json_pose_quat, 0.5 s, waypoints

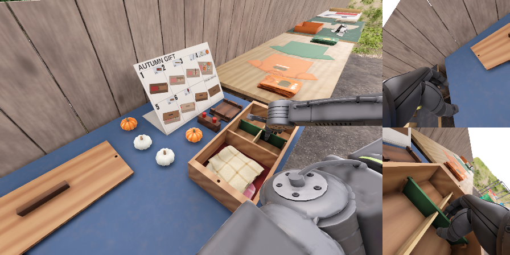R 249 -563 49, -2 -7 -100, 28 -96 7, 27, tips 12 20 105, 18 59 105, 4 59 106, -10 60 102, -23 61 92. L 281 457 192, 0 0 -100, -92 -40 0, 44, tips 13 -11 105, 17 -67 105, 3 -68 105, -11 -68 102, -24 -70 92. Base. Head -40 43. Camera 113 -54 487, 56 -47 -68, -64 -76 0
{"right": {"position": [0.249, -0.563, 0.049], "rotation": [0.036, 0.990, 0.139, -0.013], "gripper": 0.027, "thumb": [0.012, 0.020, 0.105], "index": [0.018, 0.059, 0.105], "middle": [0.004, 0.059, 0.106], "ring": [-0.010, 0.060, 0.102], "little": [-0.023, 0.061, 0.092]}, "left": {"position": [0.281, 0.457, 0.192], "rotation": [0.001, -0.835, 0.550, 0.001], "gripper": 0.044, "thumb": [0.013, -0.011, 0.105], "index": [0.017, -0.067, 0.105], "middle": [0.003, -0.068, 0.105], "ring": [-0.011, -0.068, 0.102], "little": [-0.024, -0.070, 0.092]}, "base": [0.000, 0.000, 0.000], "head": [-0.701, 0.749]}

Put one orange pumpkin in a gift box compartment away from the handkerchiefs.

{"right": {"position": [0.252, -0.560, 0.101], "gripper": 0.028, "thumb": [0.012, 0.019, 0.105], "index": [0.018, 0.060, 0.105], "middle": [0.004, 0.059, 0.105], "ring": [-0.010, 0.059, 0.102], "little": [-0.023, 0.062, 0.092]}, "left": {"position": [0.281, 0.458, 0.192], "rotation": [0.000, -0.835, 0.550, 0.001], "gripper": 0.045}}
